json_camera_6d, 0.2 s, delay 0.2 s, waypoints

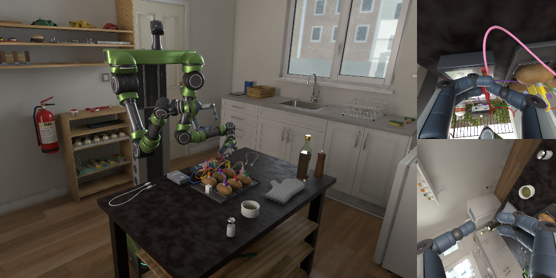R 24 -66 1212, 83 55 8, -53 75 38, 34, tips 0 -26 129, 12 24 131, -12 25 131. L 91 131 1868, -46 87 -18, 58 13 -81, 0, tips 0 8 130, 12 2 127, -12 -12 132. Base. Camera 1549, 2 -95 -32
{"right": {"position": [0.024, -0.066, 1.212], "rotation": [-0.146, 0.362, -0.920, -0.534, 0.754, 0.382], "gripper": 0.034, "thumb": [0.000, -0.026, 0.129], "index": [0.012, 0.024, 0.131], "middle": [-0.012, 0.025, 0.131]}, "left": {"position": [0.091, 0.131, 1.868], "rotation": [0.677, 0.474, 0.563, 0.576, 0.135, -0.806], "gripper": 0.000, "thumb": [0.000, 0.008, 0.130], "index": [0.012, 0.002, 0.127], "middle": [-0.012, -0.012, 0.132]}, "base": [0.000, 0.000, 0.000]}

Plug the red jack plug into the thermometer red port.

{"right": {"position": [0.024, -0.066, 1.212], "rotation": [-0.146, 0.360, -0.921, -0.540, 0.751, 0.379], "gripper": 0.034, "thumb": [0.000, -0.026, 0.129], "index": [0.012, 0.024, 0.130], "middle": [-0.012, 0.026, 0.131]}, "left": {"position": [0.087, 0.136, 1.859], "rotation": [0.671, 0.500, 0.548, 0.578, 0.111, -0.809], "gripper": 0.000, "thumb": [0.000, 0.002, 0.128], "index": [0.012, 0.003, 0.126], "middle": [-0.012, 0.006, 0.119]}, "base": [0.000, 0.000, 0.000]}
